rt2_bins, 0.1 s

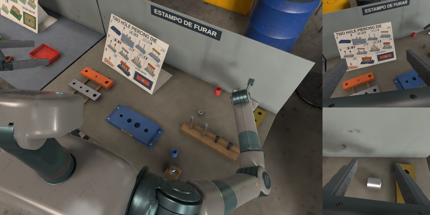R 785 -424 68, 61 -24 -75, -36 -93 0, 80. L 428 412 458, 77 -46 -43, -49 -87 5, 128. Base. Camera -22 -252 1051, 52 20 -83, 34 -94 -1

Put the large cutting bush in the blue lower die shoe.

0 124 129 125 128 128 128 112 128 128 128 128 128 128 0 128 128 128
